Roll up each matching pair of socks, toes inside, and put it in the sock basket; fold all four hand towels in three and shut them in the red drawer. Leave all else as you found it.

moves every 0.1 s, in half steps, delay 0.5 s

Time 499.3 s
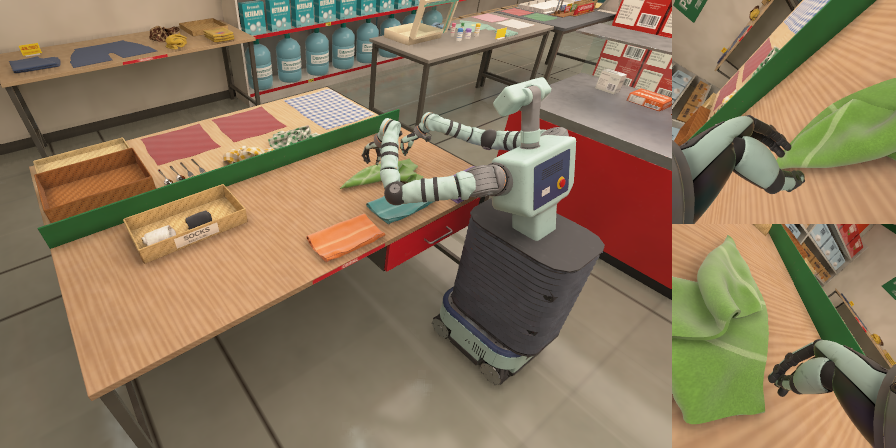C540 R590759690500600500403500524000t513545603i523541604m504536601e684731673 L543738635508599494580490440031t513482604i517439605m503439605e561725557

R505498496500490500500t495472504i500521501m498525504
R503500495500486500500t494469503i501521500m499527503
R504500493500482500500t498480500i500516499m501516500
R506500492500480500500t501490499i499508500m501509500
R506500492500480500500t502496499m501503500
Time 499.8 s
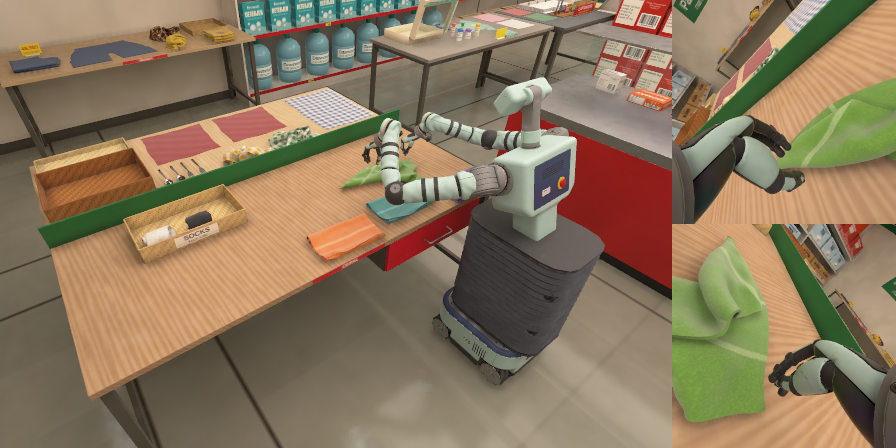C540 R590759690500600500403500524000t513545602i523542604m504536601e684731673 L543738635508599494580490440031t513482604i517439605m503439605e561725557

R506500492499480502500t503499499i498501500
R506500492499478502500i497500500
R506500492500478500500
R504500493500480500500i498500500
R504500493500480500500t501500500
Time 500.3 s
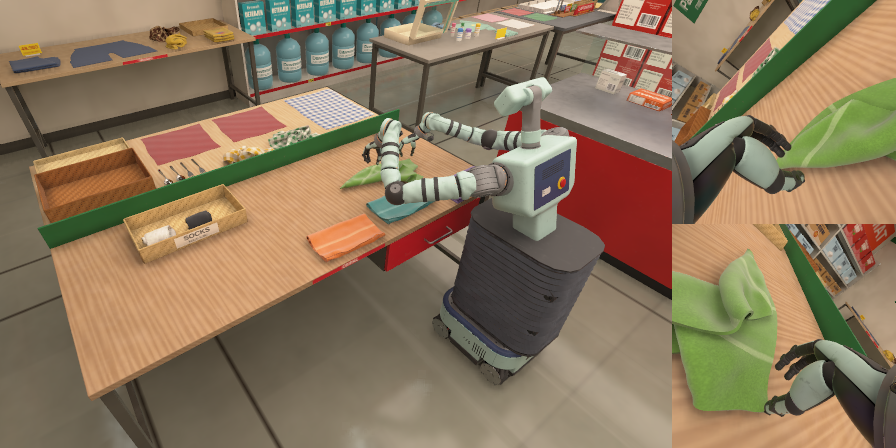C540 R590760689500600500400500509039t508514606i523565604m503565605e684731673 L543738635508599494580490440031t513482604i517439605m503439605e561725557

R506500492500478500500i499500501
R506500492500478500500t501500500
R506500492500480500500t502500500i499500501
R504500493500482500500
R504498493500486500500
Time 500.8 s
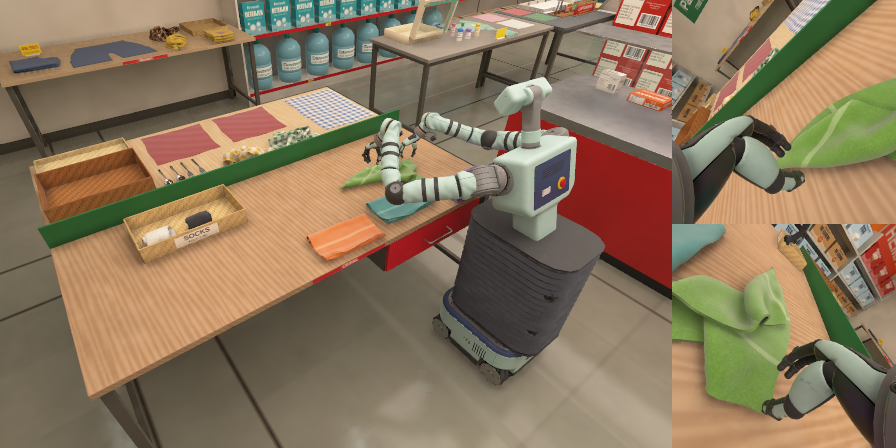C540 R591761687500600500401500489041t511513605i519566605m503566605e683731672 L544738635508599494580490440031t513482604i517439605m503439605e561725557

R504498493500490500500
R505498496500494500500
hold
hold
hold
